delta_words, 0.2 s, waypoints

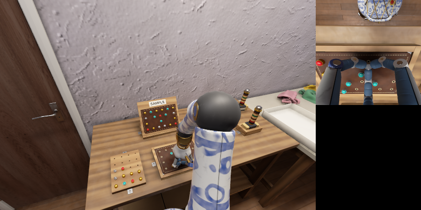R 121 697 447, 0 100 -1, -98 0 22, 11, tips 0 -13 131, 12 7 132, -11 6 132. Base. Camera 729, 0 57 82, 100 0 0

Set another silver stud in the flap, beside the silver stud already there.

R down 12 tipright 1 close 11t500509494i488493491m512493491 B500500500
